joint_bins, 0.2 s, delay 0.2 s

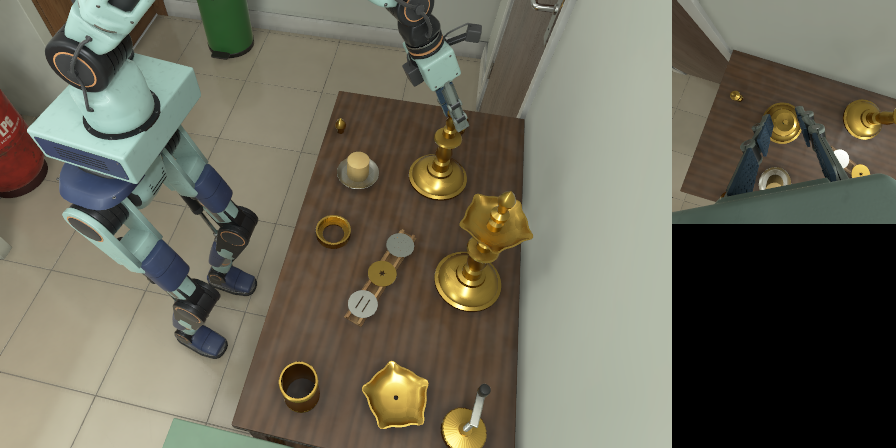R joints -6 38 22 91 -29 29 4, 647 240 210, 41 15 -90, 60 -78 15, 42. Torso joints 405. Base. Camera 676 -526 932, -19 51 -84, 94 34 -1

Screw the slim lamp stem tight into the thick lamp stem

120 157 138 72 126 189 67 78 128 128 128 128
